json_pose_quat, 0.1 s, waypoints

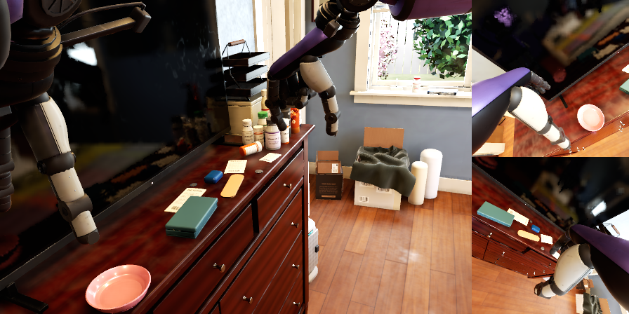R 538 -702 175, -8 -13 -99, 98 -20 -6, 79, tips 27 6 218, 27 144 220, 11 76 130, -17 71 115, -38 69 104. L 738 -112 208, 0 0 -100, -100 0 0, 168, tips 26 19 216, 37 -182 218, 7 -183 219, -22 -184 213, -49 -181 180. Camera 264 145 452, 45 -81 -37, -89 -46 -8
{"right": {"position": [0.538, -0.702, 0.175], "rotation": [0.023, 0.772, 0.630, -0.073], "gripper": 0.079, "thumb": [0.027, 0.006, 0.218], "index": [0.027, 0.144, 0.220], "middle": [0.011, 0.076, 0.130], "ring": [-0.017, 0.071, 0.115], "little": [-0.038, 0.069, 0.104]}, "left": {"position": [0.738, -0.112, 0.208], "rotation": [0.001, -0.707, 0.707, -0.002], "gripper": 0.168, "thumb": [0.026, 0.019, 0.216], "index": [0.037, -0.182, 0.218], "middle": [0.007, -0.183, 0.219], "ring": [-0.022, -0.184, 0.213], "little": [-0.049, -0.181, 0.180]}}

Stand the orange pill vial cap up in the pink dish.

{"right": {"position": [0.566, -0.719, 0.167], "rotation": [0.037, 0.774, 0.628, -0.070], "gripper": 0.063, "thumb": [0.027, 0.018, 0.218], "index": [0.027, 0.132, 0.220], "ring": [-0.018, 0.071, 0.115], "little": [-0.037, 0.069, 0.104]}, "left": {"position": [0.738, -0.110, 0.209], "rotation": [0.000, -0.707, 0.707, 0.000]}}
